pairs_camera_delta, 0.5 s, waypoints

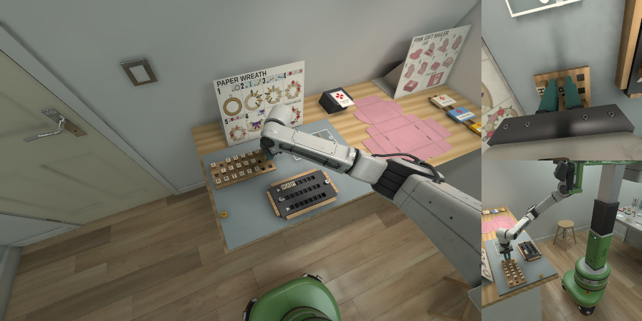R 124 -24 711, 1 48 88, 34 82 -45, 17. Base. Head -20 61. Camera 670, 0 -49 -87

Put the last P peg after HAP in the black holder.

position x=+37 y=+4 z=-77 rotation rx=-0.2 ry=-0.3 rz=+0.0 grip=-7 | base forward=+0 left=+0 turn_left=+0.0 | head pan=+0.1 tilt=+0.0
